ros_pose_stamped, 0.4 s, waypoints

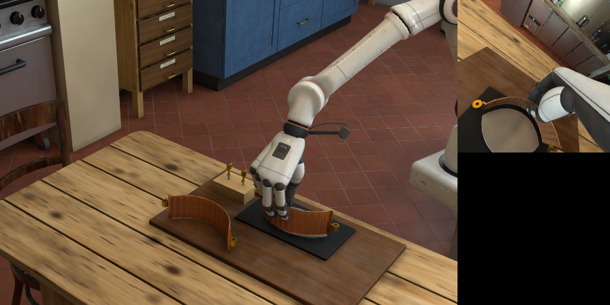R 647 -121 101, -7 -2 -100, 95 30 -8, 0, tips 22 57 176, 34 74 177, 9 74 177, -14 61 80, -31 59 72. Base. Camera 1566 888 1055, -51 -69 -50, -81 58 3
pose: {position: {x: 0.6469, y: -0.1212, z: 0.1007}, orientation: {x: -0.592, y: -0.805, z: 0.032, w: 0.023}}
gripper: {position: 0.0000}
thumb: {thumb_x: 0.0218, thumb_y: 0.0566, thumb_z: 0.1758}
index: {index_x: 0.0338, index_y: 0.0745, index_z: 0.1771}
middle: {middle_x: 0.0085, middle_y: 0.0743, middle_z: 0.1771}
ring: {ring_x: -0.0141, ring_y: 0.0610, ring_z: 0.0797}
little: {little_x: -0.0310, little_y: 0.0592, little_z: 0.0723}
base: {forward: 0.0000, left: 0.0000, turn_left: 0.000}

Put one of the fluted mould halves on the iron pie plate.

pose: {position: {x: 0.6456, y: -0.1216, z: 0.0960}, orientation: {x: -0.591, y: -0.805, z: 0.037, w: 0.026}}
thumb: {thumb_x: 0.0237, thumb_y: 0.0772, thumb_z: 0.1673}
index: {index_x: 0.0315, index_y: 0.0654, index_z: 0.1734}
middle: {middle_x: 0.0077, middle_y: 0.0641, middle_z: 0.1717}
ring: {ring_x: -0.0143, ring_y: 0.0614, ring_z: 0.0794}
little: {little_x: -0.0302, little_y: 0.0587, little_z: 0.0728}
base: {forward: 0.0000, left: -0.0001, turn_left: 0.000}
